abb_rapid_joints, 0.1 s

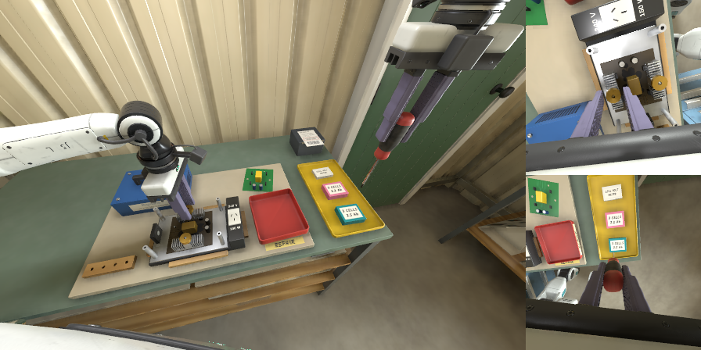R joints 118 35 -93 82 -69 107 -136, 485 -202 309, 0 0 -100, 8 -100 0, 29. L joints 87 60 -87 119 -92 91 -20, 397 256 87, 1 0 -100, -98 -21 -1, 37. Torso joints 375. Base. Head 8 45. Camera 151 11 497, 70 10 -71, 14 -99 0
T_ROB_R: MoveAbsJ [118.4,35.3,-92.8,81.6,-68.7,106.7,-135.9], vmax, fine, tool0;
T_ROB_R: g_MoveTo 28.6;
T_ROB_L: MoveAbsJ [86.5,60.4,-86.7,118.8,-91.8,90.9,-19.7], vmax, fine, tool0;
T_ROB_L: g_MoveTo 37.0;
Set_torso [375.5];
Set_base [0.0,0.0,0.0];
Set_head [7.9,45.1];

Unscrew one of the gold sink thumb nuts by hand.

T_ROB_R: g_MoveTo 0.0;
T_ROB_L: MoveAbsJ [87.5,60.5,-87.9,118.8,-91.4,90.2,-48.8], vmax, fine, tool0;
